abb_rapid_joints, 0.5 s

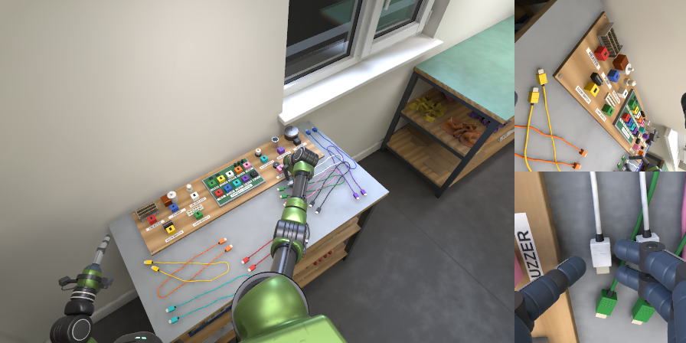R joints 48 49 46 31 -70 126, 588 -703 827, -1 0 -100, -100 -2 1, 22, tips 0 -20 146, 12 19 147, -12 19 147. L joints -7 -2 136 39 -50 144, 563 67 1028, 69 -37 -62, 44 -46 77, 126, tips 0 75 145, 12 -74 147, -12 -74 147. Torso joints 537. Base. Camera -35 -128 1995, 51 -33 -79, -56 -83 -2
T_ROB_R: MoveAbsJ [47.9,48.7,46.5,31.2,-69.7,126.4], vmax, fine, tool0;
T_ROB_R: g_MoveTo 22.0;
T_ROB_R: Set_thumb [0.0,-20.1,145.5];
T_ROB_R: Set_index [11.5,19.1,146.8];
T_ROB_R: Set_middle [-11.5,19.1,146.8];
T_ROB_L: MoveAbsJ [-6.9,-2.1,135.8,39.1,-49.5,144.1], vmax, fine, tool0;
T_ROB_L: g_MoveTo 126.1;
T_ROB_L: Set_thumb [0.0,75.2,145.4];
T_ROB_L: Set_index [11.5,-74.1,146.5];
T_ROB_L: Set_middle [-11.5,-74.1,146.5];
Set_torso [537.0];
Set_base [0.0,0.0,0.0];

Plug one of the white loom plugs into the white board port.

T_ROB_R: MoveAbsJ [48.0,48.8,44.2,31.6,-67.9,125.2], vmax, fine, tool0;
T_ROB_R: g_MoveTo 21.9;
T_ROB_R: Set_thumb [0.0,-20.0,145.5];
T_ROB_R: Set_index [11.5,18.9,146.8];
T_ROB_R: Set_middle [-11.5,18.9,146.8];
T_ROB_L: MoveAbsJ [-7.1,-2.0,135.7,39.0,-49.5,144.2], vmax, fine, tool0;
